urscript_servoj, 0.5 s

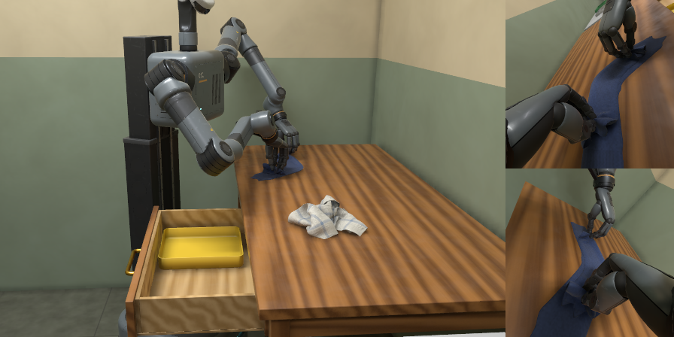R joints 40 20 -80 118 27 -64 26, 310 185 835, 0 2 -100, 24 97 2, 1, tips 16 34 123, 24 52 125, 6 53 125, -13 52 122. L joints 51 130 -100 137 153 -8 -78, 290 400 838, 2 -2 -100, -88 48 -3, 0, tips 18 -45 120, 25 -59 125, 6 -58 124, -13 -55 122. Torso joints 647. Base. Camera 892 -1576 1376, -34 90 -29, 93 36 1
servoj([0.6999, 0.3404, -1.3880, 2.0560, 0.4639, -1.1144, 0.4480]) # right
rq_move(251) # right
set_thumb([0.016, 0.034, 0.123]) # right
set_index([0.024, 0.052, 0.125]) # right
set_middle([0.006, 0.053, 0.125]) # right
set_ring([-0.013, 0.052, 0.122]) # right
servoj([0.8816, 2.2673, -1.7423, 2.3876, 2.6756, -0.1323, -1.3549]) # left
rq_move(255) # left
set_thumb([0.018, -0.045, 0.120]) # left
set_index([0.025, -0.059, 0.125]) # left
set_middle([0.006, -0.058, 0.124]) # left
set_ring([-0.013, -0.055, 0.122]) # left
set_torso([0.647])
set_base([0.000, 0.000, 0.0000])

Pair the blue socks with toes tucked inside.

servoj([0.6761, 0.3872, -1.3959, 2.1100, 0.4454, -1.1175, 0.4504]) # right
rq_move(86) # right
set_thumb([0.017, 0.006, 0.123]) # right
set_index([0.027, 0.087, 0.124]) # right
set_middle([0.006, 0.087, 0.125]) # right
set_ring([-0.017, 0.087, 0.121]) # right
servoj([1.0421, 2.3108, -1.9171, 2.3669, 2.5631, -0.1891, -1.3128]) # left
rq_move(93) # left
set_thumb([0.017, -0.008, 0.124]) # left
set_index([0.027, -0.086, 0.125]) # left
set_middle([0.006, -0.085, 0.125]) # left
set_ring([-0.016, -0.085, 0.121]) # left
